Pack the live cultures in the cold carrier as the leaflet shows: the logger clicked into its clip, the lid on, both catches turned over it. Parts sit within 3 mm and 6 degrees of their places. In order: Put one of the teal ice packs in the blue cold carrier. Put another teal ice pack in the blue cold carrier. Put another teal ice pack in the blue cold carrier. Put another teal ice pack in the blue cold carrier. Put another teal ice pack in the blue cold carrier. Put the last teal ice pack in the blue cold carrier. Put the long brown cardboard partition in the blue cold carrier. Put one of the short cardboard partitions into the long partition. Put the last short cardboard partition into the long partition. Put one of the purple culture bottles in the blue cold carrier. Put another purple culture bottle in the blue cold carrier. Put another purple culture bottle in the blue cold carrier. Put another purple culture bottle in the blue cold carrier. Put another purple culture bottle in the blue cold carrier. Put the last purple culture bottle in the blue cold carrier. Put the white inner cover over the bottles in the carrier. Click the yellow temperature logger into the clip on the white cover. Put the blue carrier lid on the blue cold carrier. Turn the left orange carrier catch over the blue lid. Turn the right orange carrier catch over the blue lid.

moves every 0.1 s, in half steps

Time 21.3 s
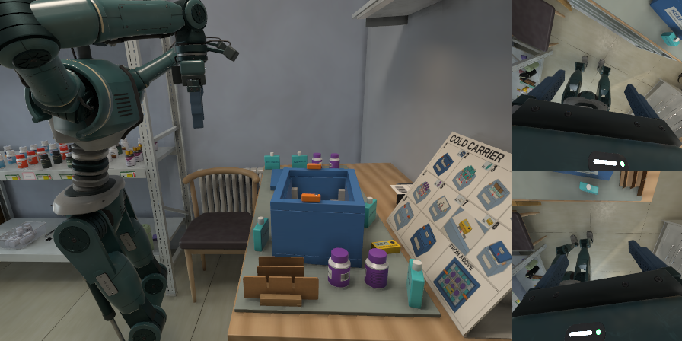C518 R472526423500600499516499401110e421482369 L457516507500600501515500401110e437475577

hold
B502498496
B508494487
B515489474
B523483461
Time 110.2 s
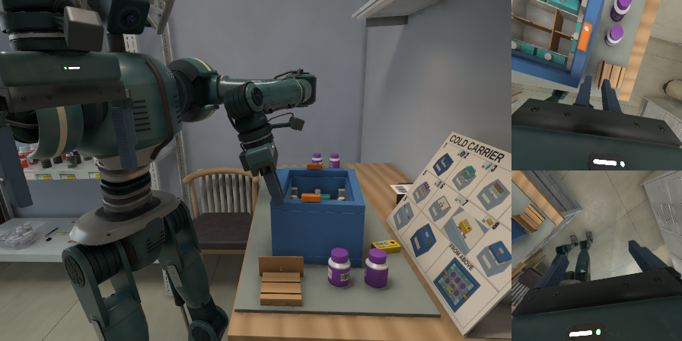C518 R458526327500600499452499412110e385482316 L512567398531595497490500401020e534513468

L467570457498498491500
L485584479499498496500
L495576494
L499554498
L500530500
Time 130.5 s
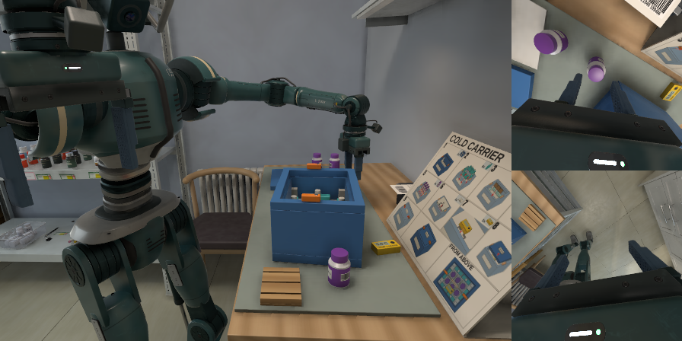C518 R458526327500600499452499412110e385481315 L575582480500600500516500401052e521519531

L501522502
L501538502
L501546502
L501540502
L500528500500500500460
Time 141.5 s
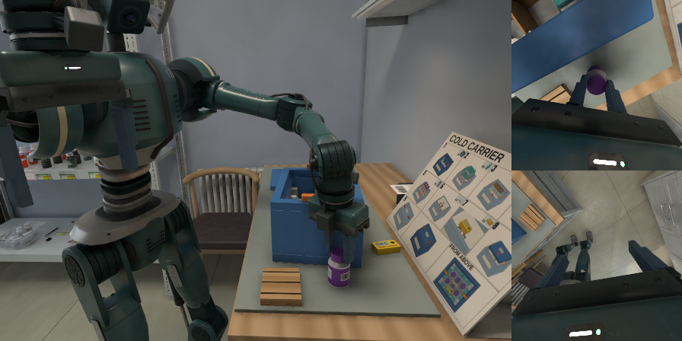C518 R458526327500600499452499412110e385482315 L543593389511599509563500423032e528527457

L502460499
L500438500
L500420500
L500400500
L500386500
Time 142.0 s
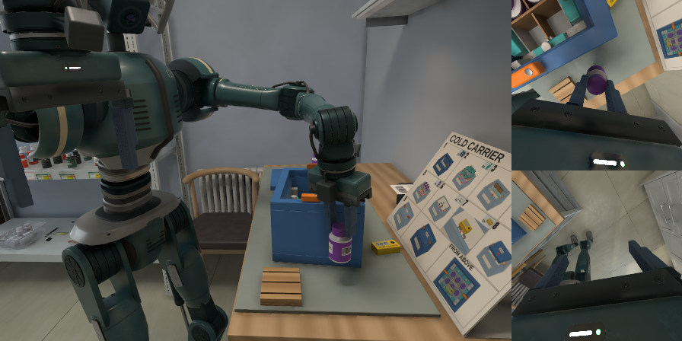C518 R458526327500600499452499412110e385482315 L543578389511599509563500423032e530518458

L500382503
L499388508500502500500
L499406527e507446525
L499428550500504500500e512444547
L501454577501508502500e516458577
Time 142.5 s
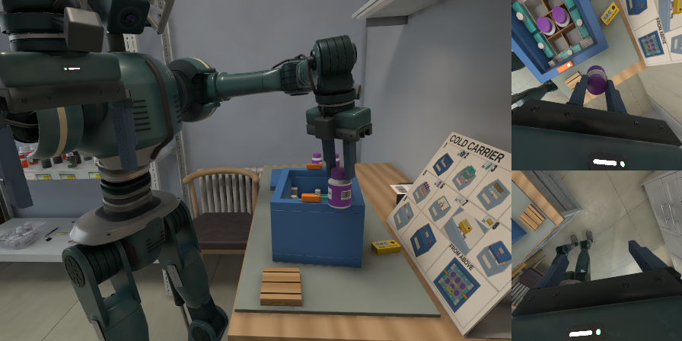C518 R458526327500600500452500412110e385482315 L543548394512599509562500421032e532503464

L501476600501510502500e516466603
L501504605501510502500e513484611
L499528597500508500500
L498556571501506502500
L501576546
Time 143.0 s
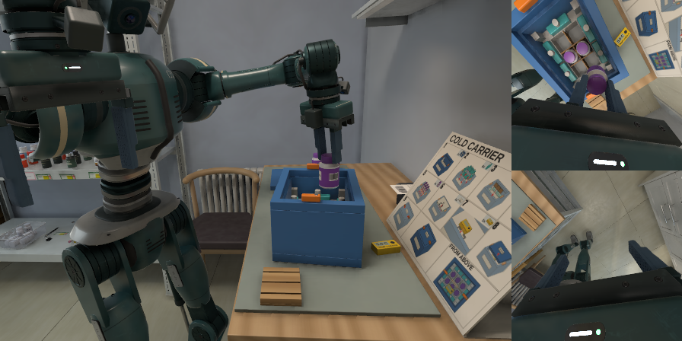C518 R458526327500600499452499412110e385482316 L543551418512599508555500417032e535502489

L501588520
L501586507
L501564502
L500540500
L500520500
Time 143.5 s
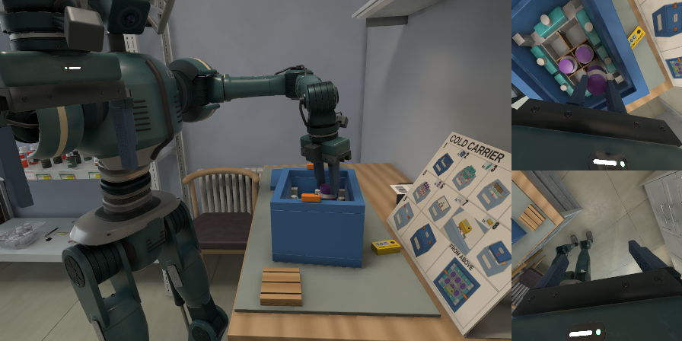C518 R458526327500600499452499412110e385482316 L543570421511599508555501417032e536510492

L500512500
hold
L500502500
hold
hold
L500502500
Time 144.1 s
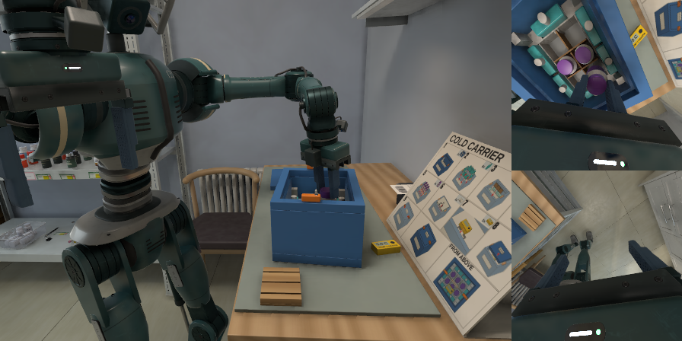C518 R458526327500600499452499412110e385482316 L543572421511599508555501417032e536511492

L500506500
L503510500
L503512500
L500512500
L499510498
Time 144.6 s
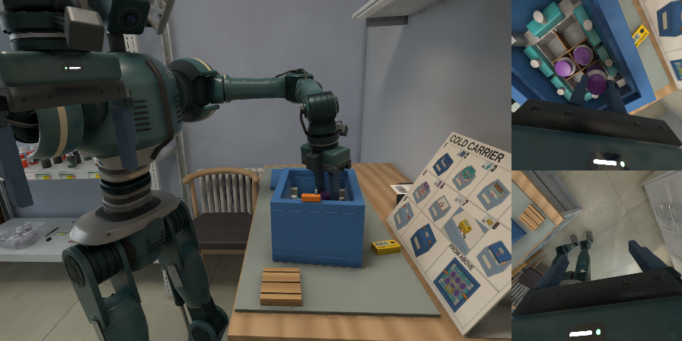C518 R458526327500600499452499412110e385482316 L543574421511599508555501417032e536512492

L500510500
L500512500
L500512500498500501500
L500512500
L500510500
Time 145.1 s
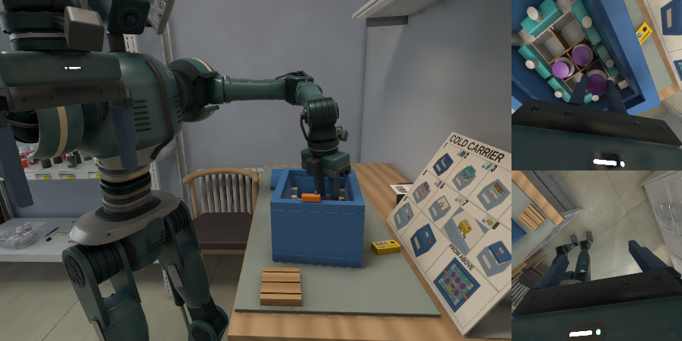C518 R458526327500600499452499412110e385482316 L543577421511599507555500417032e535514492

L500512500
L500512500
L500512500
L500510500
L500512500
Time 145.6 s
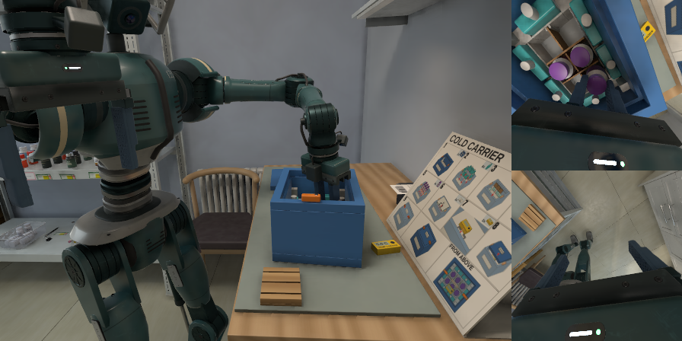C518 R458526327500600499452499412110e385482316 L543580421511599507555500417032e535515491

L500512500
L500510500
L500510500
L500512500
L500512500
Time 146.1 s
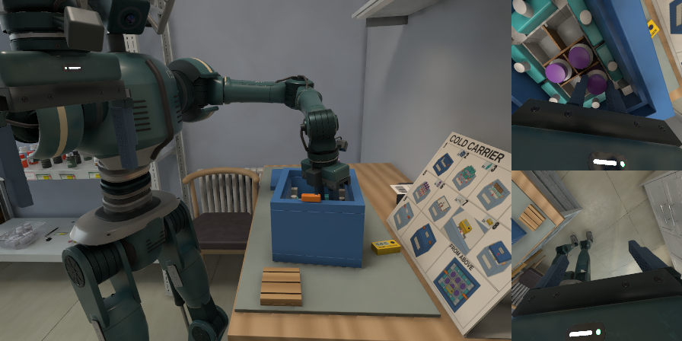C518 R458526327500600499452499412110e385482316 L543583421511599507555500417032e535517491

L500510500
L500510500
L500512500
L500512500
L500510500
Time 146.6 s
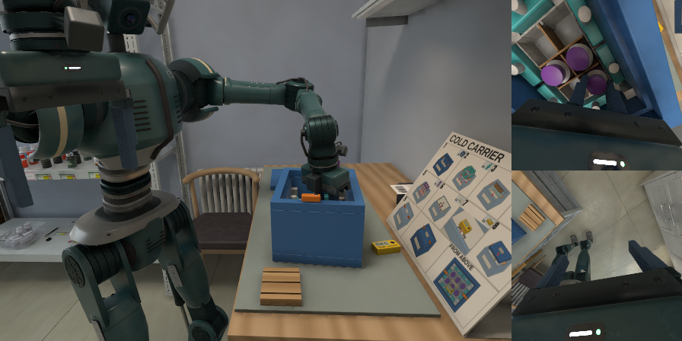C518 R458526327500600499452499412110e385482316 L544587421511599507555500417032e535518491

hold
hold
L498502501500500500510
L498502501500500500507
L500502500
hold
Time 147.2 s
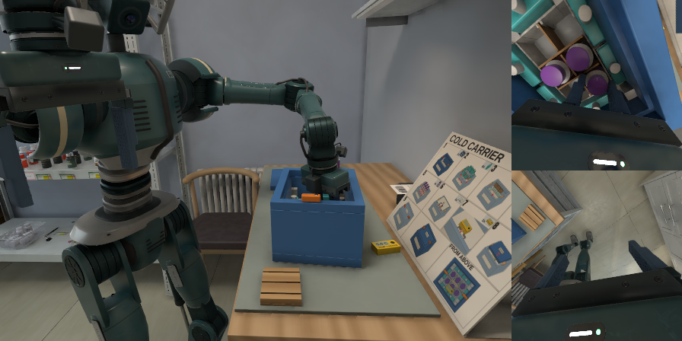C518 R458526327500600499452499412110e385482316 L543587421511599508555500417039e535519491

L500494500
L500478500
L501456502
L502432506
L509420521500502500513
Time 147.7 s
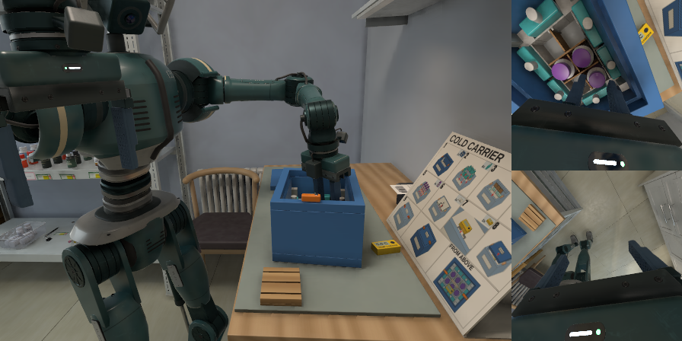C518 R458526327500600499452499412110e385482316 L544576422511599507555500416039e535515492

L518428545
L531448570500502500500
L541472595500504500500e479480592
L548488613500506500500
L550496619500506500500
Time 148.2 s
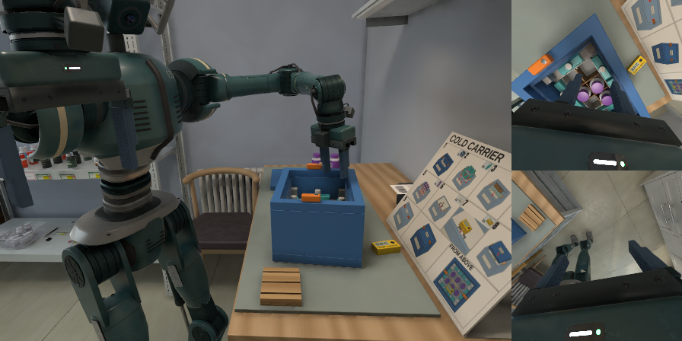C518 R458526327500600499452500412110e385482316 L554566445512599506552499414052e531509512

L550500619502506499500
L550500619502508499500
L549500617502508499500
L550500619500508500500
L550500619500508500500
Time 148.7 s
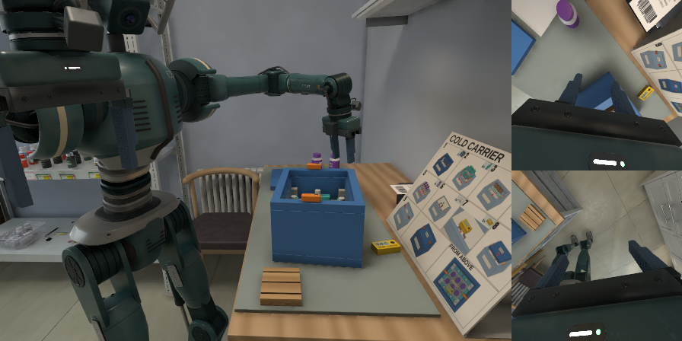C518 R458526327500600499452500412110e385482316 L567566477512599505545499411052e519510534

L550500619502506499500
L549506615502506499500
L546518607
L539534592500504500500
L527554565502504499500
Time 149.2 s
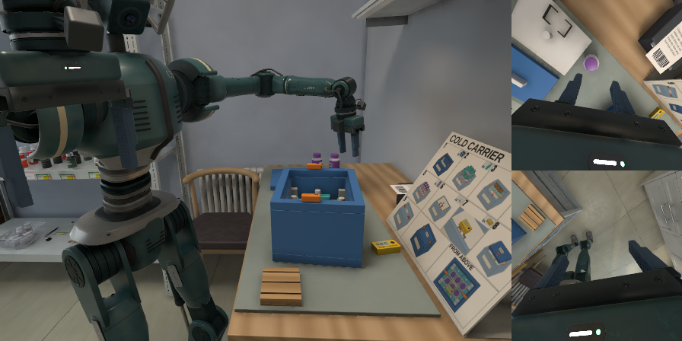C518 R458526327500600499452499412110e385482316 L579572504513599505541499409052e510511543

L516562539
L507552518
L504534505
L502518499
L499508498
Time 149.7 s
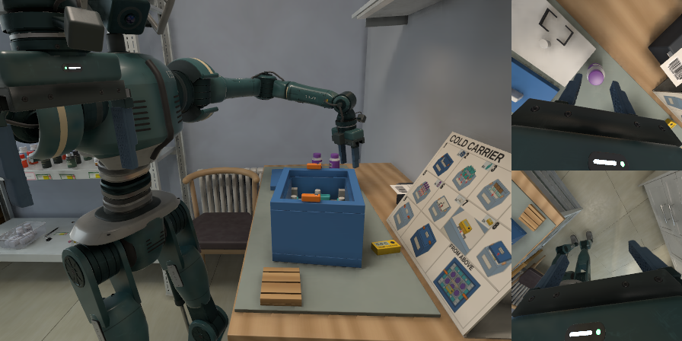C518 R458526327500600499452499412110e385482316 L581582508513599505541500409052e510513543

L500504500
L500502500
Le503494500
hold
hold
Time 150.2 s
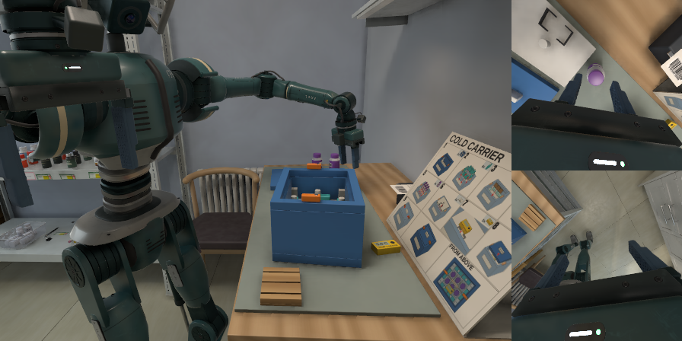C518 R458526327500600499452499412110e385482316 L581582508513599506541500409052e511512543

hold
L500510500
L499522498
L499536498500500503500
L499544498
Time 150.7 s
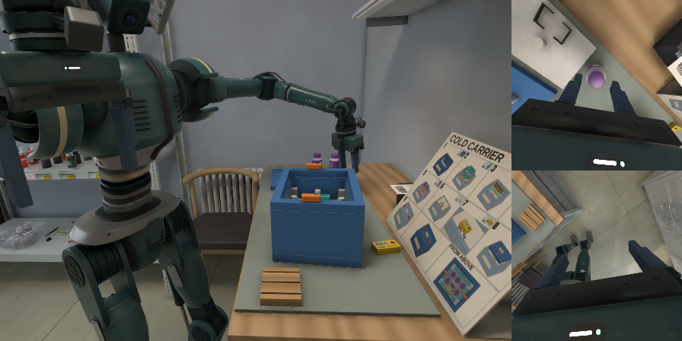C518 R458526327500600499452499412110e385482316 L580588507512599505541500409052e511513542

L499540498
L500528500500500500460
L500514500500500500460
L499504498500500500460
L500500500500500500460
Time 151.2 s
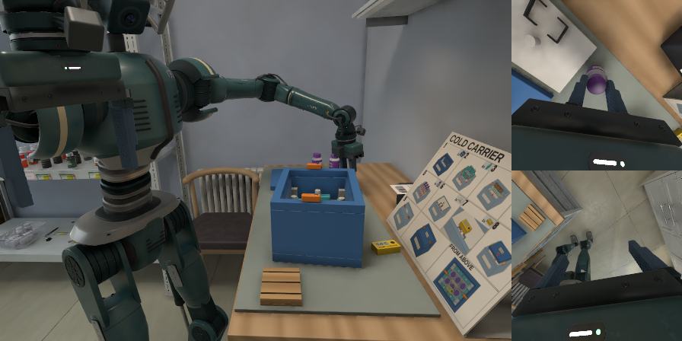C518 R458526327500600499452499412110e385482316 L580593507512599505541500409033e513515541

hold
hold
L500496500
L499482498
L500462500
L500432500
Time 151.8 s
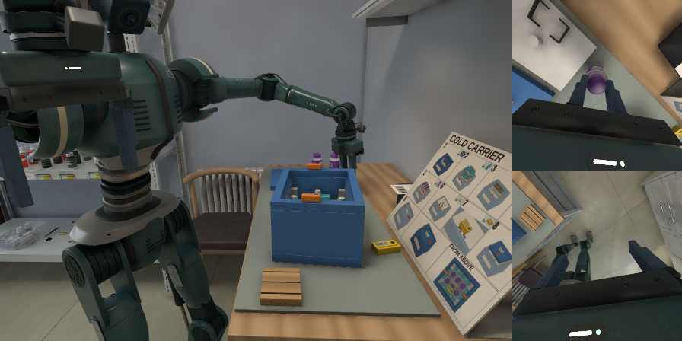C518 R458526327500600499452499412110e385482316 L580589507512599505541500409032e512514542

L499406498
L497390493
L492388484
L478402461
L466424433500502500500
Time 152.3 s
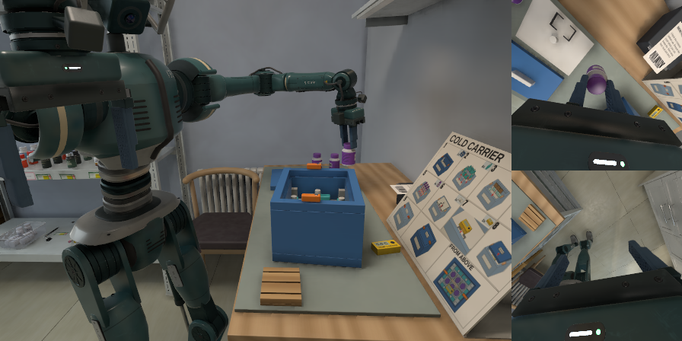C518 R458526327500600499452499412110e385482316 L578562503512599505541500409032e510510544

L454446409500504500500e516484482
L446462392500506500500e525484474
L442472385500506500500e532486466
L441476383500506503500e540488454
L442476385500506503500e542482447
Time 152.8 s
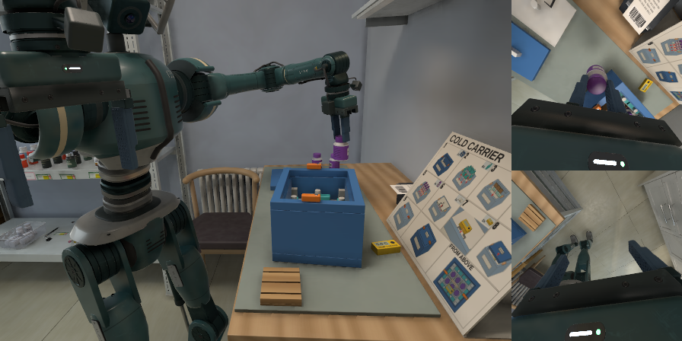C518 R458526327500600499452499412110e385482316 L564552476513599505536500407032e517506536

L441478386498506501500
L444488393500506500500
L449504400
L461532423498504501500
L475558451
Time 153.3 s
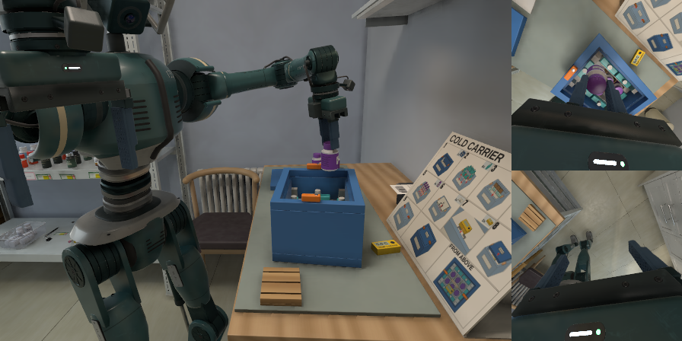C518 R458526327500600499452499412110e385482316 L550551449513599505532501405032e528504520

L488582476
L497592493
L500572500
L501546502
L500522500500500497500
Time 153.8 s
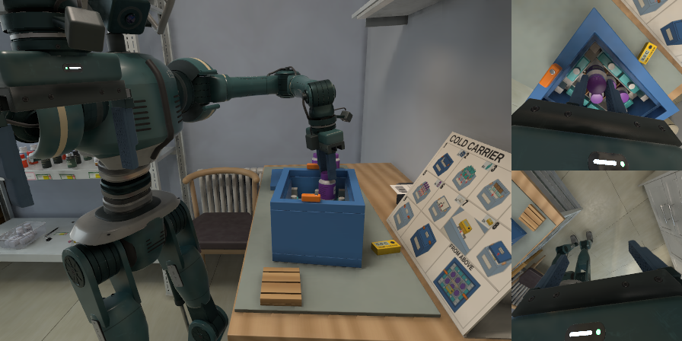C518 R458526327500600499452499412110e385482316 L548569446512599504532500405032e529511517

L500510500
L500504500
hold
hold
L500500500
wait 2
L500502500500500503500
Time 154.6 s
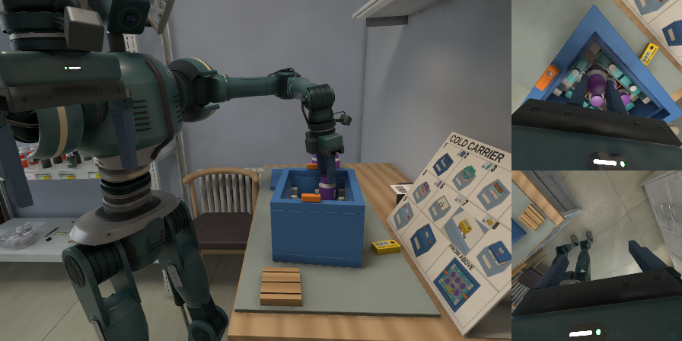C518 R458526327500600499452499412110e385482316 L548572446513599504532500405032e529511517

L499506498
L499508498500500503500
L500510500
L500512500
L500512500
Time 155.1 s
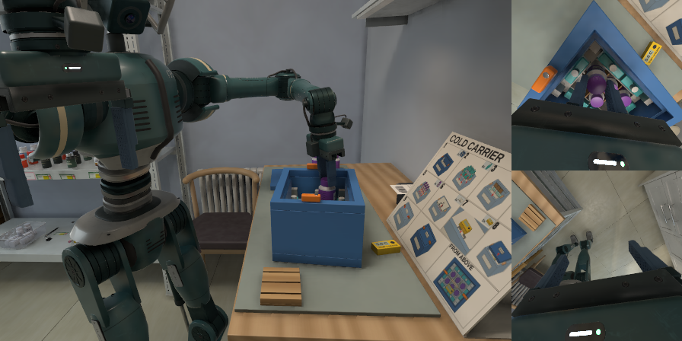C518 R458526327500600499452499412110e385482316 L548574446511599504532501405032e529512517

L500510500
L500510500
L500512500
L500512500
L500512500
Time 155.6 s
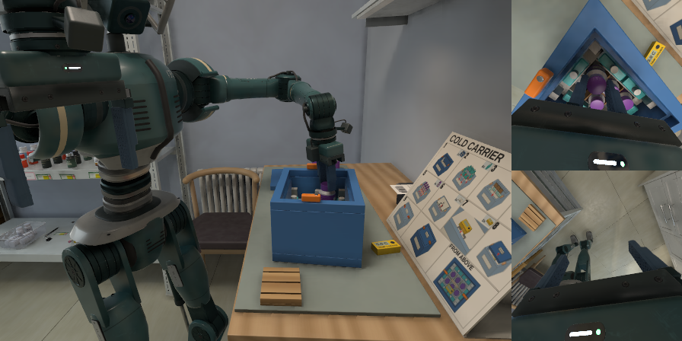C518 R458526327500600499452499412110e385482316 L548577446511599504532501405032e529514517

L500510500
L500510500
L500510500e502494496
L500512500e502494496
L500510500e500502500
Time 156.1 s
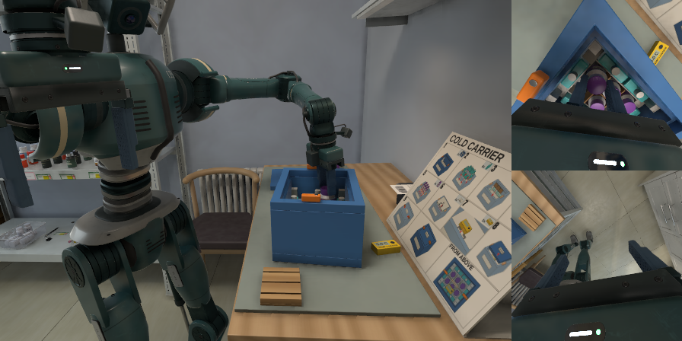C518 R458526327500600499452499412110e385482316 L548580446511599504532500405032e529513516

L500512500
L500512500
L500512500
L500510500
L500510500
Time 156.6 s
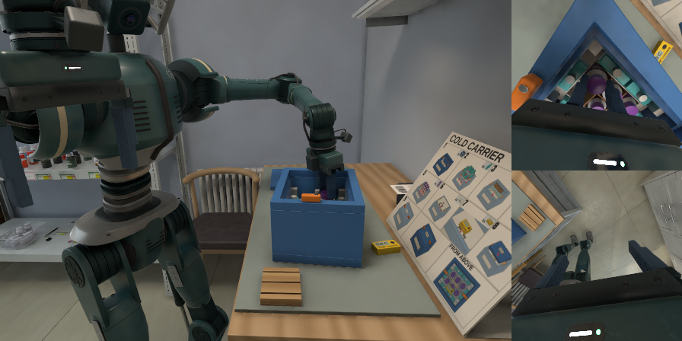C518 R458526327500600499452499412110e385482316 L548583446511599504532501405032e529515516

L500512500
L500512500
L500512500
L500510500
hold
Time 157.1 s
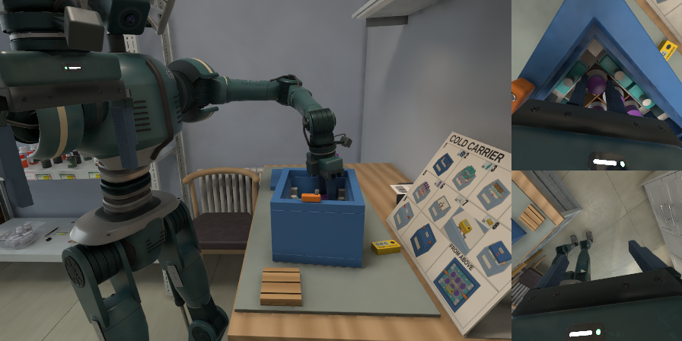C518 R458526327500600499452499412110e385482316 L548586446511599504532500405032e529516516

hold
L500500500500500500510
L500500500500500500507
hold
hold
hold
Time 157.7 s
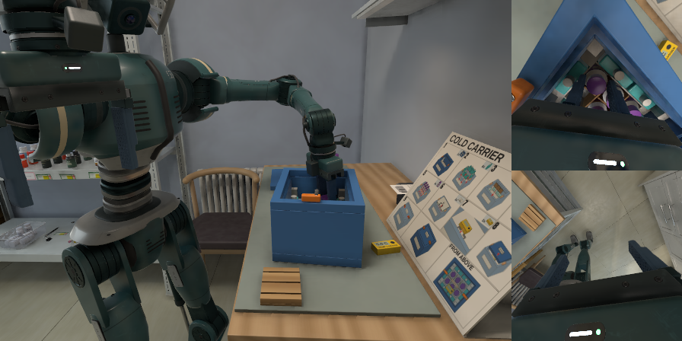C518 R458526327500600499452499412110e385482316 L548586446511599504532500405039e529516516

L500486500
L500468500
L500440500
L498416501
L500406510
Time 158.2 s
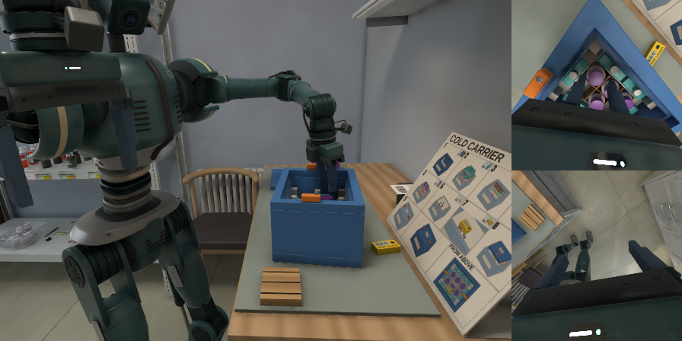C518 R458526327500600499452499412110e385482316 L548575446511599504532500405039e529512517

L502414524501498502513
L508436551500494503500
L512464578500492503500
L513492605500490503500
L515510620500488503500
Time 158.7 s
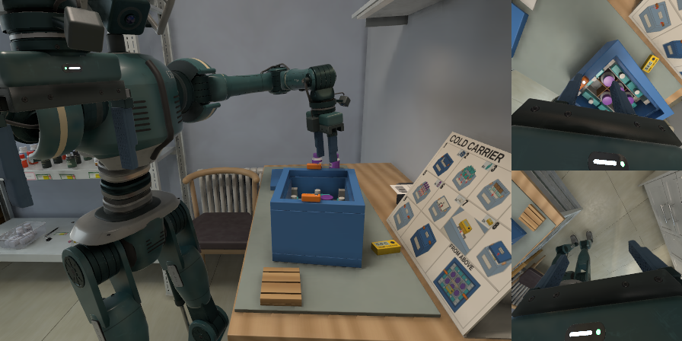C518 R458526327500600499452499412110e385482316 L551561462510599504537501407052e521509531

L515522627500484503500
L517524625500482503500
L515524627500482503500
L515522627497482503500
L515524627497480503500
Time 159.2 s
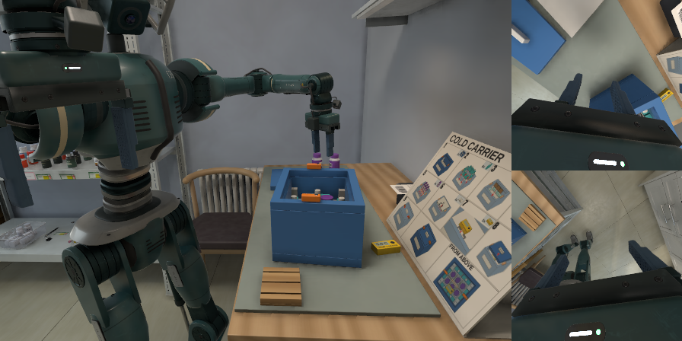C518 R458526327500600500452500412110e385482316 L555567495506600504551500414052e502511550

L517524625500480503500
L517524625500480503500
L515522627500480503500
Re500498500 L515522627497480503500e464506516
L515524627497482503500
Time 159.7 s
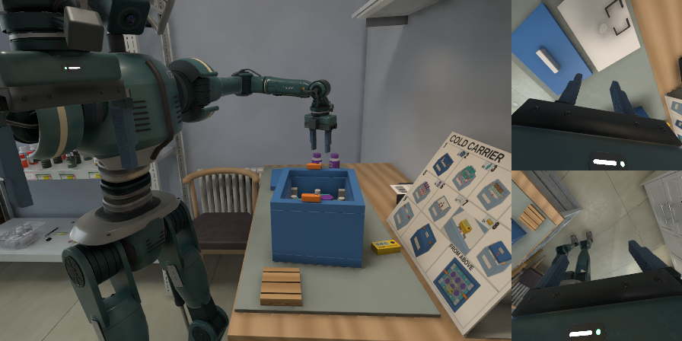C518 R458526327500600499452500412110e385482316 L559572526503600503564500424052e489511557

L517524625498482501500
L514524625500482503500
L516522624498484501500
L519522624498484501500
L517522615498486501500
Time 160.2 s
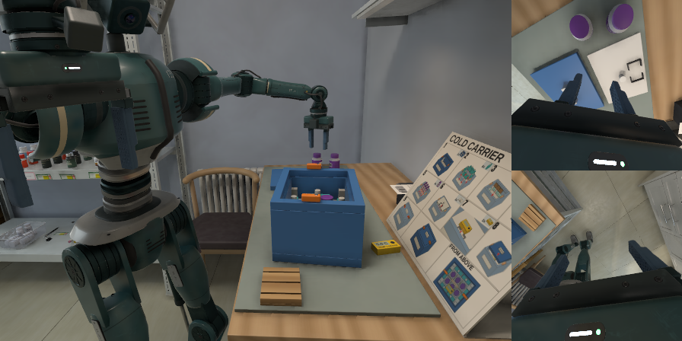C518 R458526327500600499452499412110e385482316 L563578559500600500576500435052e490511557

L515520604500488500500
L511514576
L508508545502496499500
L506504523
L504502512
